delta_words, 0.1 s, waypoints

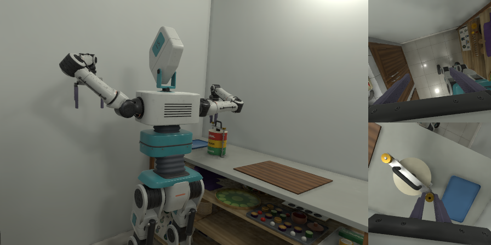R 243 290 2043, 0 100 0, -82 0 57, 26. L -526 164 1502, 0 100 0, 83 0 56, 128. Base. Camera 527, 1 15 99, 100 -6 0

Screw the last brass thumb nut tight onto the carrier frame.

R down 6 ccw 14 close 26 B500500500
